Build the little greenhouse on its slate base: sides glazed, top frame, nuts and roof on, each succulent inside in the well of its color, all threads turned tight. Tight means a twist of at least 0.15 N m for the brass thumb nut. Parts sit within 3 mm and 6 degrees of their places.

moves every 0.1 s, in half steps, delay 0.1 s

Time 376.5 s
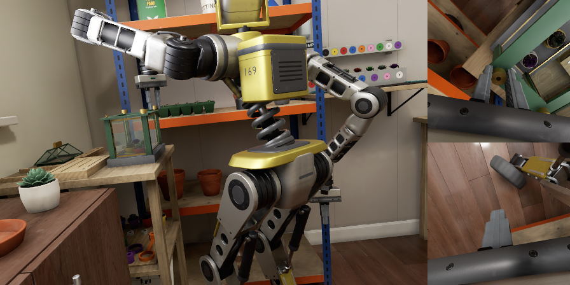C510 R593635497496599486400497506000e619524466 L443515528500600500412500453021e418451461

L500502502502608500500e494514499
L500502500502608500500
L500502502500608500500
L500502502500606500500
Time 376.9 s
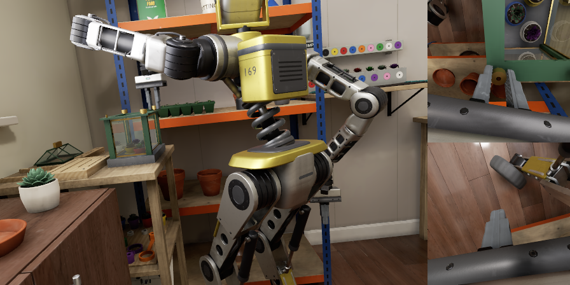C510 R593635497496599486400497506000e619524466 L443515528500600500405500532021e417454461

L500502502500606500500
L500502500500608500500e496512501
L500502500500608500500
L500502500500608500500
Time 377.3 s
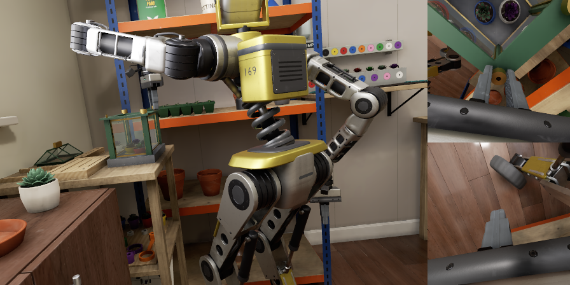C510 R593635497496599486400497506000e619524466 L443515528500600500457500590021e416458462

L500502500500606500500e496512499
L500502500500606500500
L500502500500608500500
L500502500500608500500e498508502
